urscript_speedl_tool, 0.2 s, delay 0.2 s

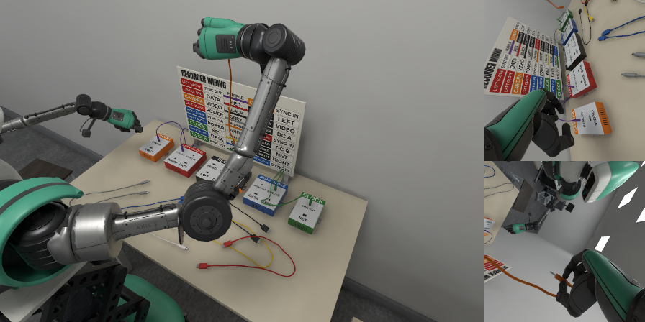R -67 252 639, -18 21 96, -98 0 -18, 0, tips 18 35 107, 19 55 108, 7 45 63, -10 43 56, -22 42 51. L -465 738 927, 4 88 47, -99 -1 10, 10, tips 18 -29 106, 17 -65 108, 6 -43 74, -10 -40 66, -21 -39 60. Base. Camera 917, -1 70 71, 100 1 0

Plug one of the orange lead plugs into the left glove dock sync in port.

speedl(in_tool([0.000, 0.000, 0.000, 0.00, 0.00, 0.00]), a=5) # right
rq_move(255) # right
set_thumb([0.000, 0.000, 0.000]) # right
set_index([0.000, 0.000, 0.000]) # right
set_middle([0.000, 0.000, 0.000]) # right
set_ring([0.000, 0.000, 0.000]) # right
set_little([0.000, 0.000, 0.000]) # right
speedl(in_tool([0.000, 0.000, 0.000, 0.00, 0.00, 0.00]), a=5) # left
rq_move(228) # left
set_thumb([0.000, 0.000, 0.000]) # left
set_index([0.000, 0.000, 0.000]) # left
set_middle([0.000, 0.000, 0.000]) # left
set_ring([0.000, 0.000, 0.000]) # left
set_little([0.000, 0.000, 0.000]) # left
set_base([0.000, 0.000, 0.00])
